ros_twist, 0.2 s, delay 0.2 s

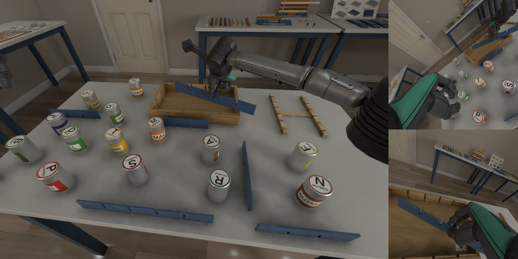R 706 16 915, 9 22 -97, 93 -38 0, 0, tips 15 39 124, 24 54 125, 6 53 125, -10 42 56, -22 42 51. L 371 377 1120, 0 0 -100, -100 0 0, 17, tips 15 -31 124, 23 -63 125, 6 -63 125, -10 -41 66, -21 -39 59. Base. Head 7 34. Camera 163 11 1256, 71 10 -70, 12 -99 -2

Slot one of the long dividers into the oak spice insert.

right_twist: {linear: {x: 0.025, y: 0.113, z: 0.000}, angular: {x: 0.04, y: -0.02, z: 0.71}}
right_gripper: {position: 0.000}
right_thumb: {thumb_x: 0.000, thumb_y: 0.000, thumb_z: 0.000}
right_index: {index_x: 0.000, index_y: 0.000, index_z: 0.000}
right_middle: {middle_x: 0.000, middle_y: 0.000, middle_z: 0.000}
right_ring: {ring_x: 0.000, ring_y: 0.000, ring_z: 0.000}
right_little: {little_x: 0.000, little_y: 0.000, little_z: 0.000}
left_twist: {linear: {x: 0.000, y: 0.000, z: 0.000}, angular: {x: 0.00, y: 0.00, z: 0.00}}
left_gripper: {position: 0.017}
left_thumb: {thumb_x: 0.000, thumb_y: 0.000, thumb_z: 0.000}
left_index: {index_x: 0.000, index_y: 0.000, index_z: 0.000}
left_middle: {middle_x: 0.000, middle_y: 0.000, middle_z: 0.000}
left_ring: {ring_x: 0.000, ring_y: 0.000, ring_z: 0.000}
left_little: {little_x: 0.000, little_y: 0.000, little_z: 0.000}
cmd_vel: {linear: {x: 0.000, y: 0.000}, angular: {z: 0.00}}
head: {pan: 0.00, tilt: 0.00}
